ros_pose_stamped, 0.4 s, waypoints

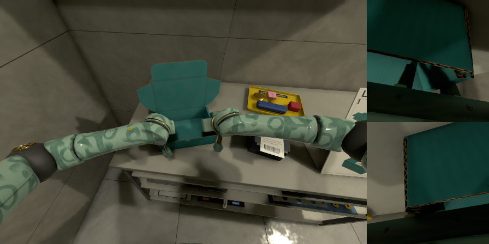R 599 -129 28, 61 9 -79, -13 99 1, 9. L 574 83 36, 61 9 -79, -15 99 0, 37. Base. Head -2 50. Camera 208 -3 513, 64 -2 -77, -3 -100 0
right_pose: {position: {x: 0.5986, y: -0.1291, z: 0.0276}, orientation: {x: -0.062, y: 0.943, z: 0.024, w: 0.325}}
right_gripper: {position: 0.0094}
left_pose: {position: {x: 0.5739, y: 0.0829, z: 0.0363}, orientation: {x: -0.071, y: 0.942, z: 0.022, w: 0.326}}
left_gripper: {position: 0.0367}
base: {forward: 0.0000, left: 0.0000, turn_left: 0.000}
head: {pan: -0.032, tilt: 0.872}

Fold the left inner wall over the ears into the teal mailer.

right_pose: {position: {x: 0.5996, y: -0.1283, z: 0.0213}, orientation: {x: -0.061, y: 0.942, z: 0.025, w: 0.329}}
right_gripper: {position: 0.0082}
left_pose: {position: {x: 0.5729, y: 0.0941, z: 0.0337}, orientation: {x: -0.070, y: 0.944, z: 0.024, w: 0.322}}
left_gripper: {position: 0.0169}
base: {forward: 0.0000, left: 0.0001, turn_left: 0.000}
